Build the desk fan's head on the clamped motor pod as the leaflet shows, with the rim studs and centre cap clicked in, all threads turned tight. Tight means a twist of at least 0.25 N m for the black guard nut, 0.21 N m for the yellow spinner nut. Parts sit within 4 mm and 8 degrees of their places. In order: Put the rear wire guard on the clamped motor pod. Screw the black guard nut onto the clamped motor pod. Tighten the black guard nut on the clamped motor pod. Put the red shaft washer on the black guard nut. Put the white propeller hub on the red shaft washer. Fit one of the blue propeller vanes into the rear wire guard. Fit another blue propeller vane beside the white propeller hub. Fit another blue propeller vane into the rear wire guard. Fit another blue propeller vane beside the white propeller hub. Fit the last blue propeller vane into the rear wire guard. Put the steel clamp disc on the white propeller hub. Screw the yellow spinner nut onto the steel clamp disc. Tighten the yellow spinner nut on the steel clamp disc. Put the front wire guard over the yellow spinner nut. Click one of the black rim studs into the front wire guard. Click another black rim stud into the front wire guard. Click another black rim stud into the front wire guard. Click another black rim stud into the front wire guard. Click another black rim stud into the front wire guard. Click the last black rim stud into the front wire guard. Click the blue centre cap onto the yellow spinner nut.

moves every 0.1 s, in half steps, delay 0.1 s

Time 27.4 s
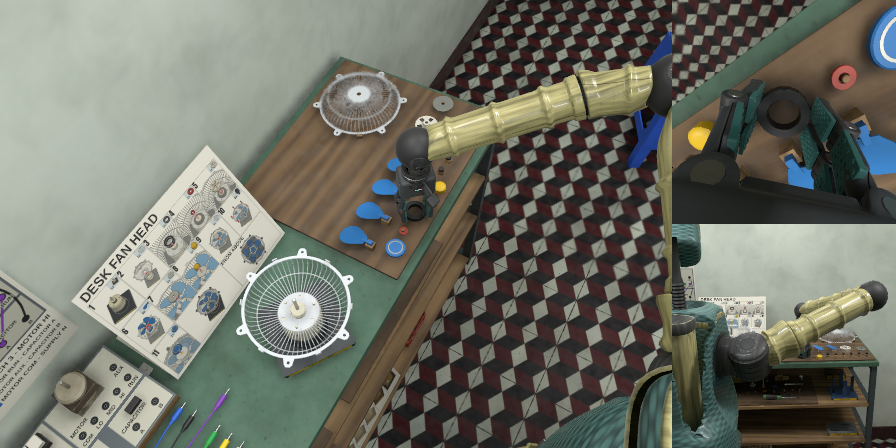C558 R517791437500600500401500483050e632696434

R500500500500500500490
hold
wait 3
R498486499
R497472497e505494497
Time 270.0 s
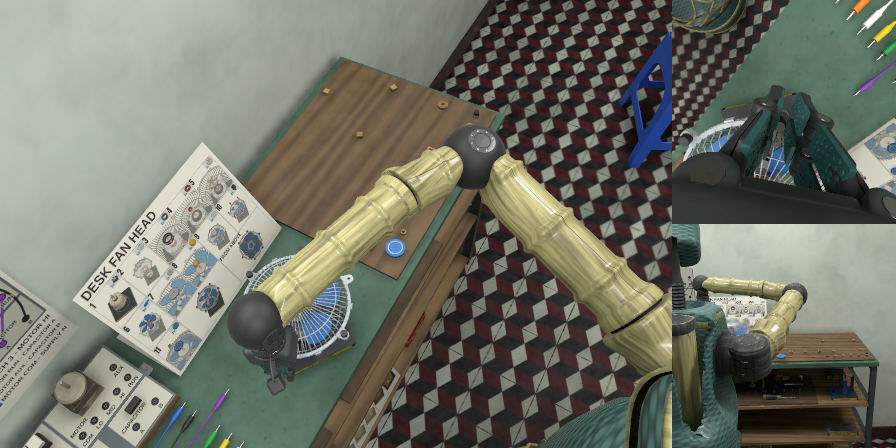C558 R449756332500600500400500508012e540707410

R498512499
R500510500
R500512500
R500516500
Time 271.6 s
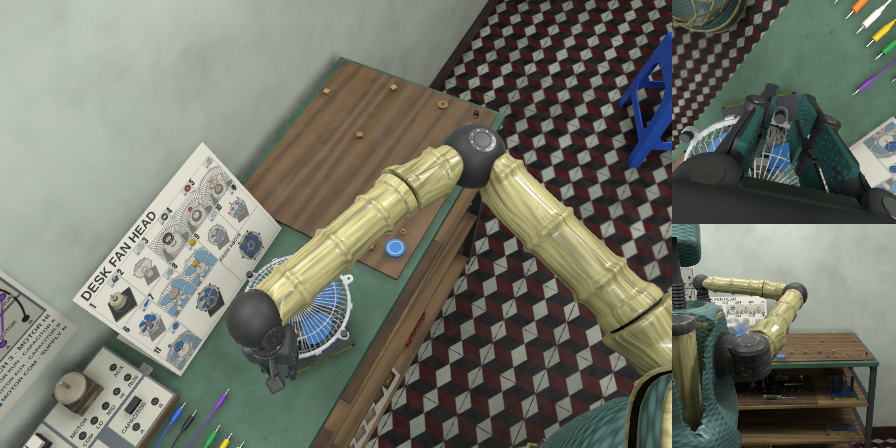C558 R449753332500600500400500508027e541706410

R520464531500508500500e527488516
R528472548498512499500e542496529
R538486561498516499500e556498537
R546494572500518500500e567500543
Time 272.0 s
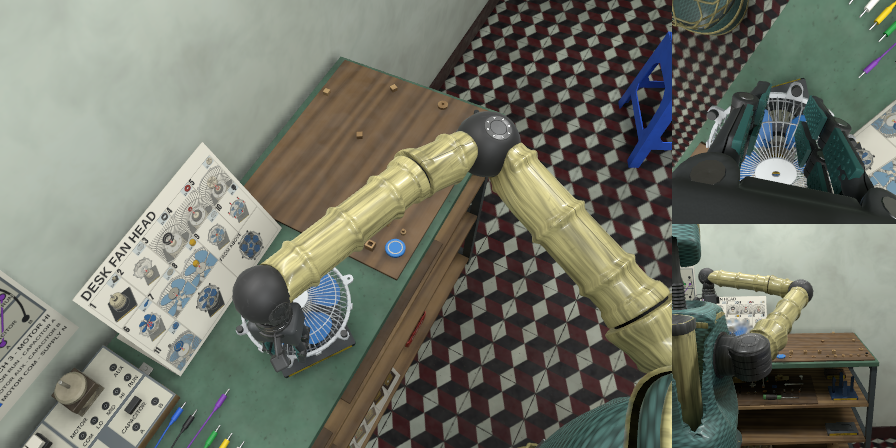C558 R454746340500600500401500515037e547703414

R551500582500520500500e576504545
R555500589500522500500e585504546
R558500592501524498500e586504542
R558500592501524498500e586510540
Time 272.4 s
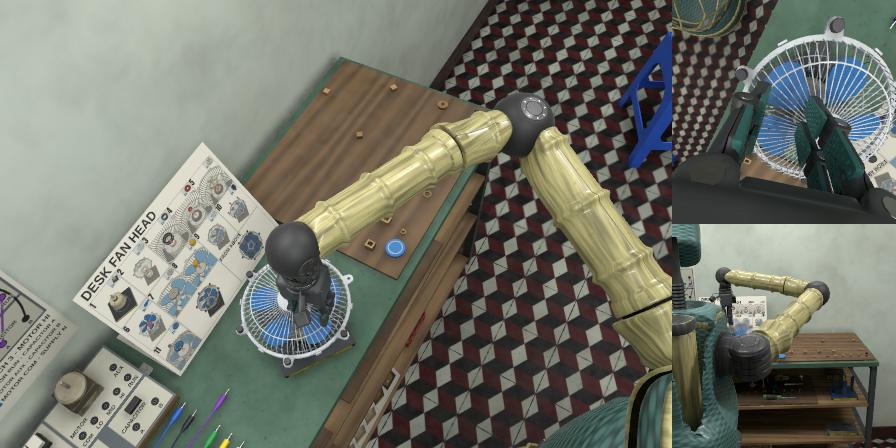C558 R464746356500600500404500529037e563703424

R557502590501524498500e585510536
R556506592501524498500e587510532
R557510590501522498500e586512527
R557514590501522498500e586516525
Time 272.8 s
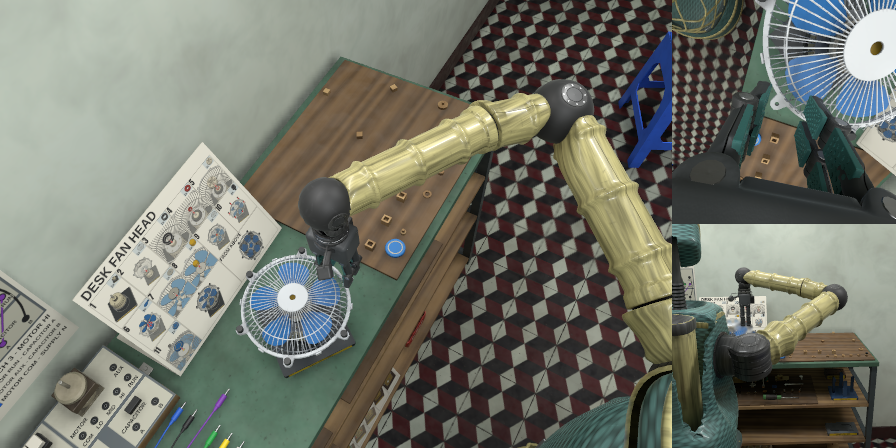C558 R476747376500600499411500546037e582706432

R557516590502524501500e586516521
R556518587502522501500e582518518
R558522588501522498500e579522515
R557522590501524498500e578516510
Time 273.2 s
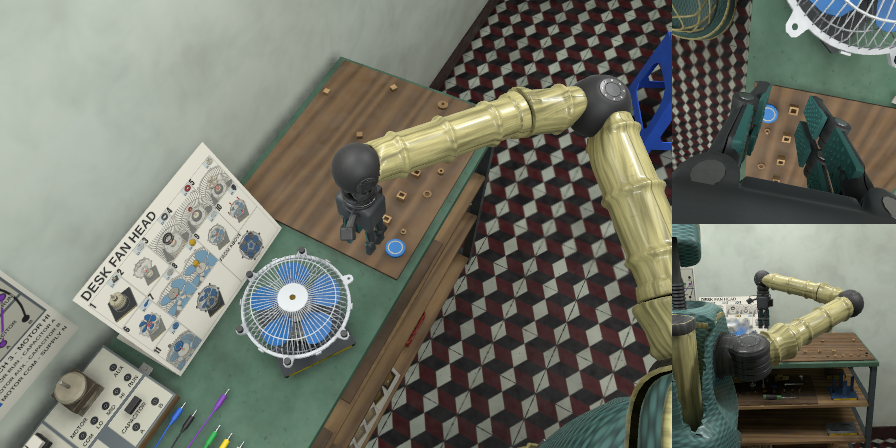C558 R490751399500600500421500562037e601710437

R555522589500524500500e575518507
R556522587500522500500e574518505
R556522587502522499500e568520503
R556522587502522499500e566518501
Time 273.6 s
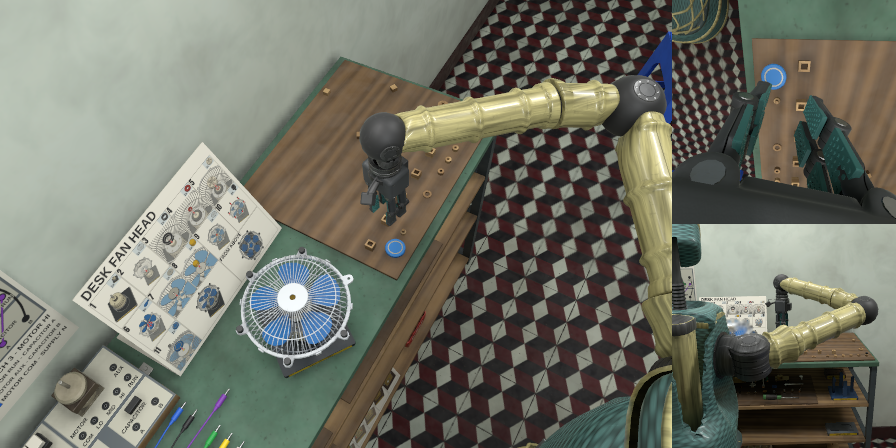C558 R502756419500600499433500575037e619714439

R556522587500522500500e565516498
R558522588500524500500e559516497
R558522588502524499500e556516495
R556522587502522499500e554518495
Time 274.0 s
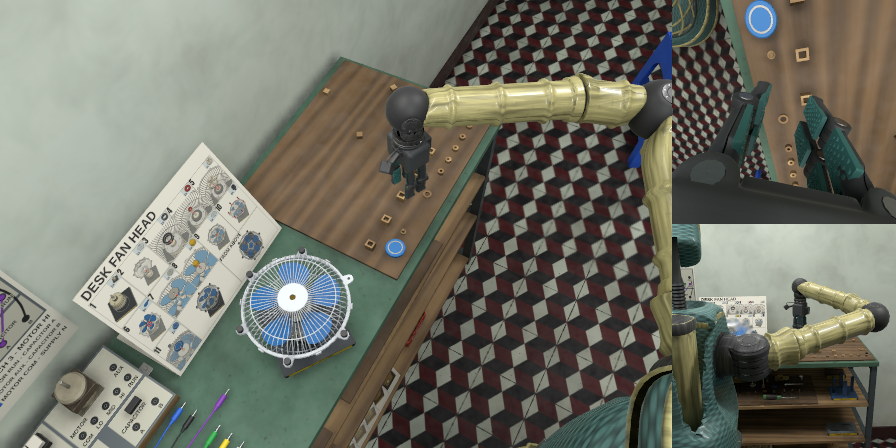C558 R515761438500600499448501585037e633718439

R556520587500522500500e550514494
R556522587500522500500e548514493
R556522587502522499500e537514494
R556522587502524499500e535514494
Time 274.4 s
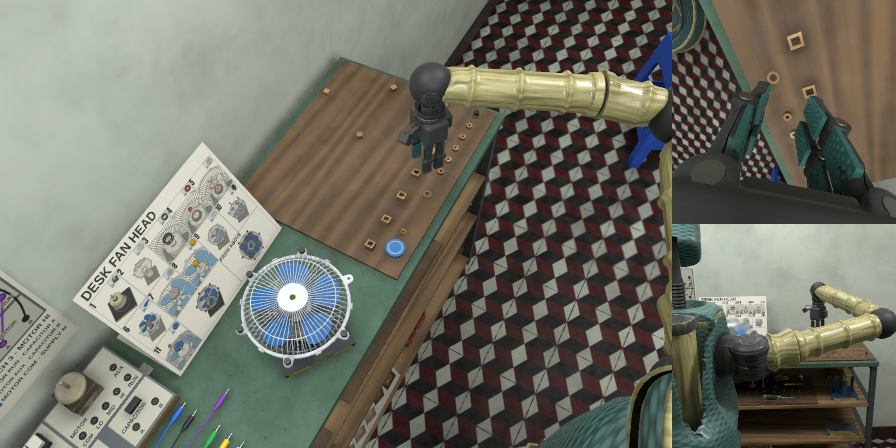C558 R527766458500600499463501593037e644721437

R556522587502524501500
R556522587500522500500
R556520587501522498500e520510495
R554522587502522499500e520512495
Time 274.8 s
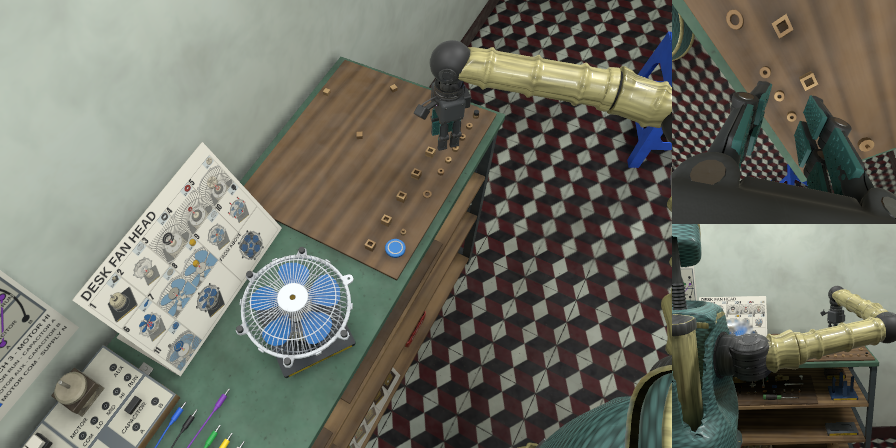C558 R539771478500600499480501598037e651724436

R556522587502522501500e516508496
R558522588502524501500e511506497
R556520587502524499500e504510499
R549518581502522499500e500506500
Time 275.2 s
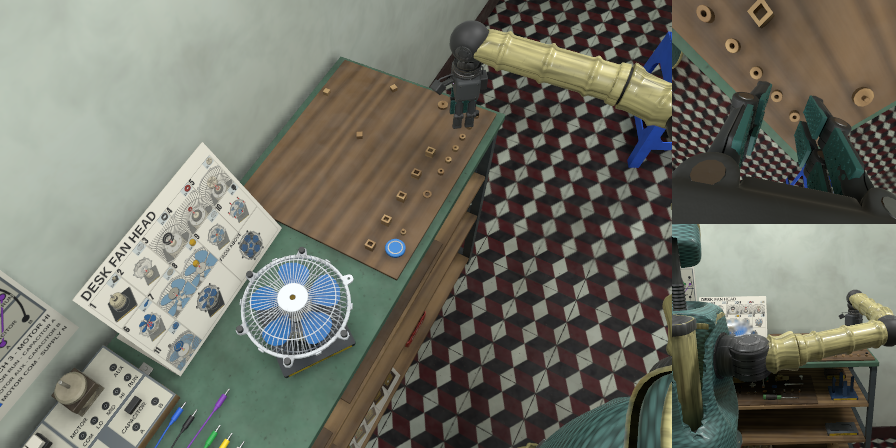C558 R551776498500600499497501600037e654726435

R541518566502516501500e498506501
R530512548502512501500e495506503
R514504523
R503500505502502499500
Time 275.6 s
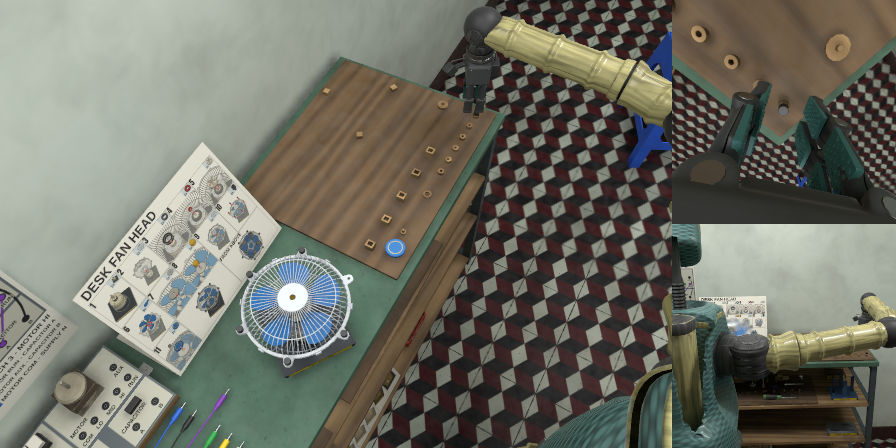C558 R560779511499600499509501600037e653727435

hold
hold
hold
hold
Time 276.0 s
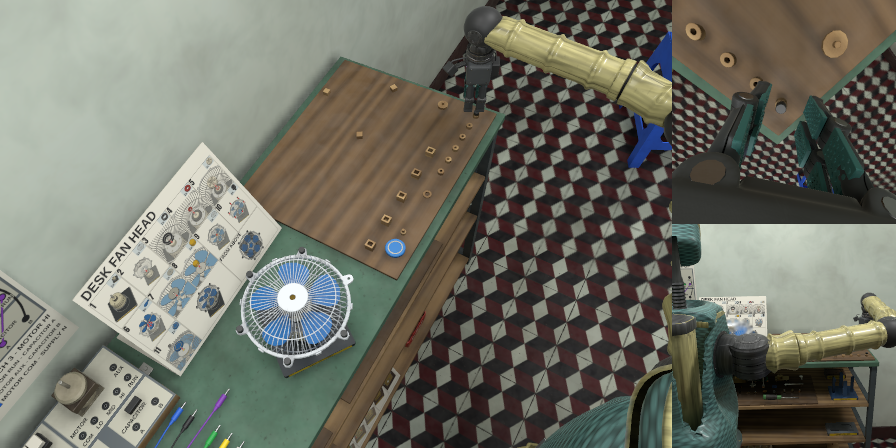C558 R560779511500600500509500600037e653727436

R498498499
hold
hold
hold
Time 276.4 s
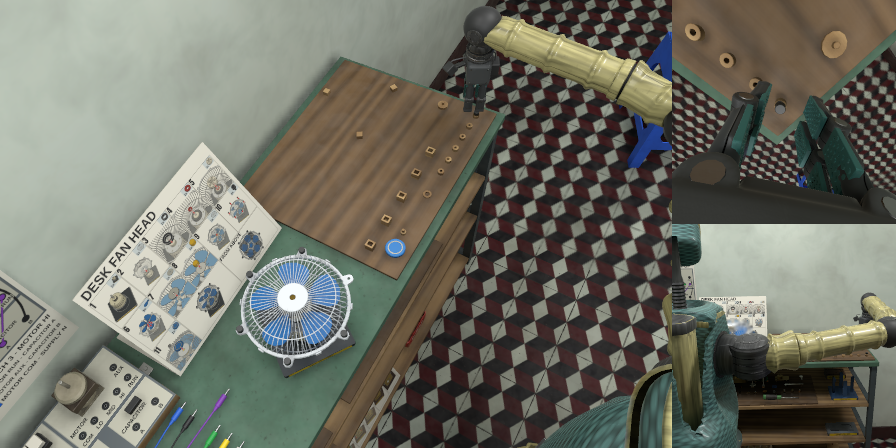C558 R559779512500600500509500600037e653727436

R499498498
hold
R499508498500500500488
R497526497
R494538498
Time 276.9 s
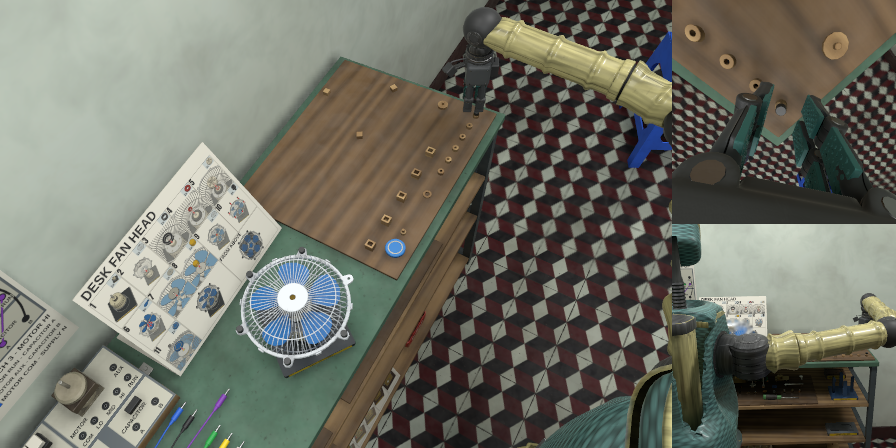C558 R559780511500600500509500600032e653727436

R496538501
R498526499
R499512498
R499502498
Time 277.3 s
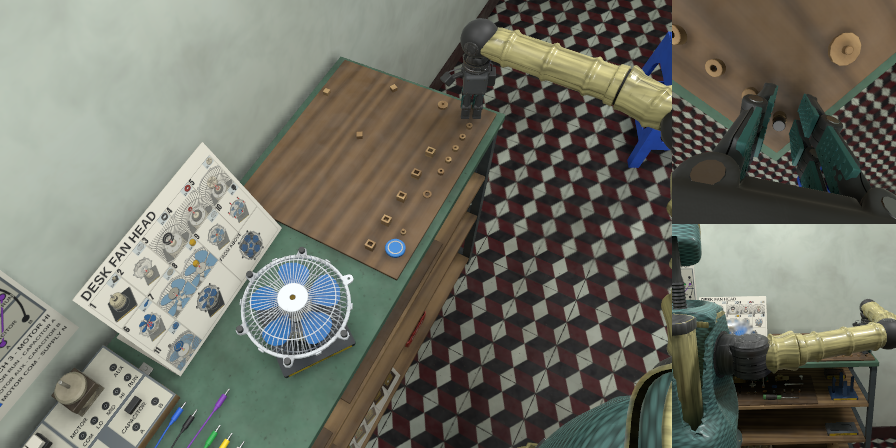C558 R558788511500600499509501600025e653729436

hold
R501498498500500500474
hold
hold
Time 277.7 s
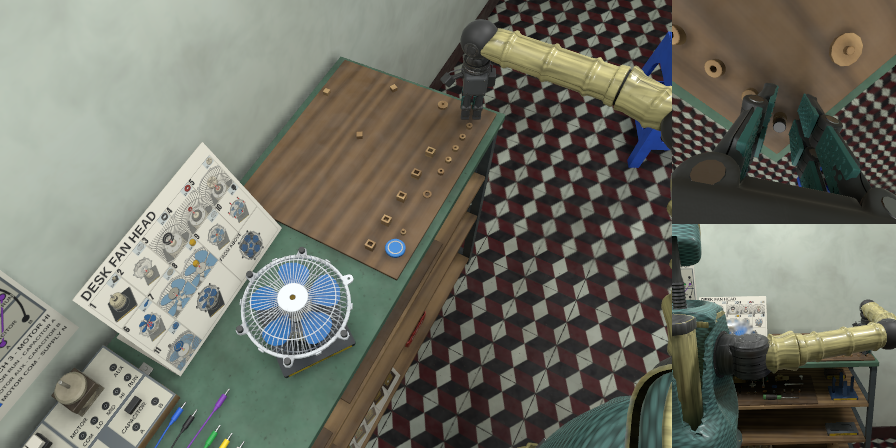C558 R559788511500600499509501600019e653729436

hold
hold
hold
R499486498
R499474498
